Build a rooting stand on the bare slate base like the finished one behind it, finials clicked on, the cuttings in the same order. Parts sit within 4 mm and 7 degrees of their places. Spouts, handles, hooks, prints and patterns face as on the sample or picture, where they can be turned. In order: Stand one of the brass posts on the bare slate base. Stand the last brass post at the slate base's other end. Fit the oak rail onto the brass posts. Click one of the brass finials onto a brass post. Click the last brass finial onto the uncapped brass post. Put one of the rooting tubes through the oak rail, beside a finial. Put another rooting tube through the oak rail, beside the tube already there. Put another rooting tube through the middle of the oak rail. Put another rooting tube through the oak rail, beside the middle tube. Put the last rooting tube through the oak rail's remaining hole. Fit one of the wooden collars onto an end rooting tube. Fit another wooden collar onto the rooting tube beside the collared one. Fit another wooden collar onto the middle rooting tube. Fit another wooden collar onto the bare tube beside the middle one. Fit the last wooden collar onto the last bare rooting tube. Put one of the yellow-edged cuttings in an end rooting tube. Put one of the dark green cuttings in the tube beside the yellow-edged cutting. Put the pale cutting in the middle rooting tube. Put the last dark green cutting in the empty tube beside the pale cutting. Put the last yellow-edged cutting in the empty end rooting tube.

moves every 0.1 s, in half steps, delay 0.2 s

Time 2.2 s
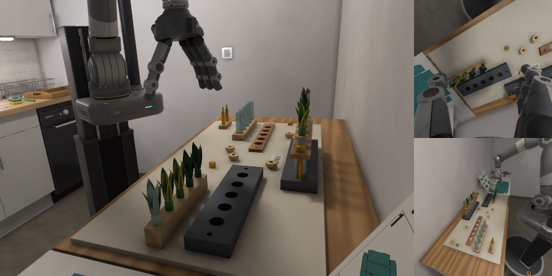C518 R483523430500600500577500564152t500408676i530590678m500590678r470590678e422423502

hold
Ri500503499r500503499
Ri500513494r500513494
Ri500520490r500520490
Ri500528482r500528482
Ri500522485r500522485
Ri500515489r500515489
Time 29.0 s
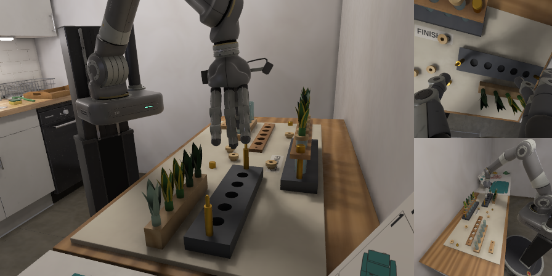C518 R515551424509600495482497402143t500416675i530623659m500582678r470624657e451436492

R534508598501504502500
R534506598501504502500
R532506596501504502500
R534506598501504502500
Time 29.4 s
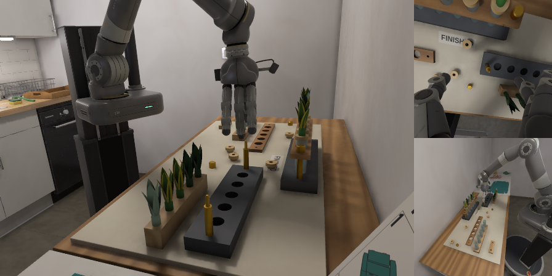C518 R524553449506600496479497402143t500415675i530623659m500582678r470624657e453433504

R534508598501504502500
R534508596501504502500
R532508596503504503500
R532508598504504501500
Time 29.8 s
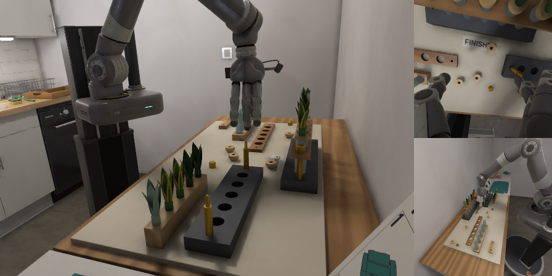C518 R532554471504600496475497403143t500415675i530623659m500582678r470624657e455432512

R534508596502506501500
R534510596
R532516596501504502500
R530526595501504502500
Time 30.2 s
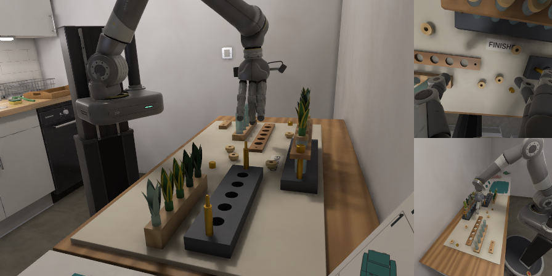C518 R539556492503600497471498404143t500415675i530623659m500582678r470624657e459434520

R532534589502504501500
R528548582502504501500
R524558571502504501500
R516560548502504501500
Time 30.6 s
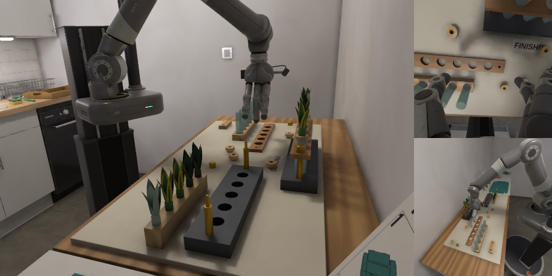C518 R546563513501600498468498405143t500415675i530623659m500582678r470624657e466439527

R510556525502502501500
R503542511
R501528504
R499518502
